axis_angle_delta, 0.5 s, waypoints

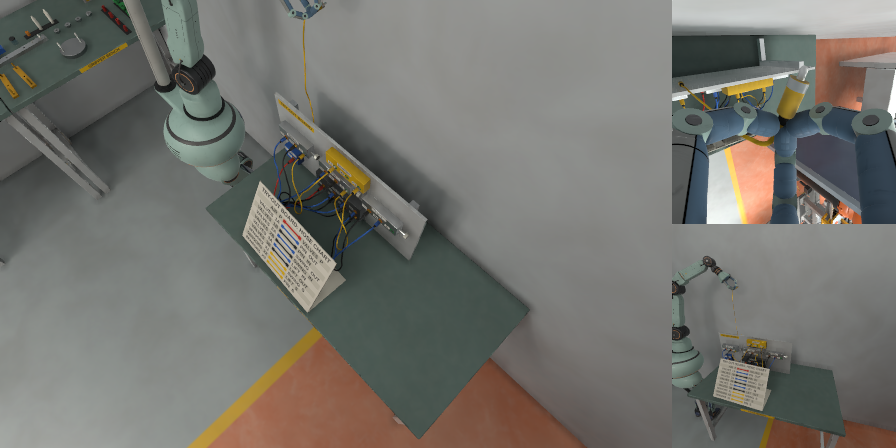R 195 -468 1532, 18 -64 -75, -55 -70 47, 0, tips 0 -12 132, 10 5 132, 0 1 133. Base. Camera -419 -1220 2278, 28 32 -90, 72 -69 -2

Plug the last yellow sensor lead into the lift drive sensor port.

position: 1.8 4.3 9.0; rotation: -0.17 -0.83 -0.53 27.4; gripper: 0.0; thumb: 0.0 1.0 -0.7; index: -1.2 -0.6 -0.9; middle: 1.3 -0.9 -1.2
base: 0.0 0.0 0.0
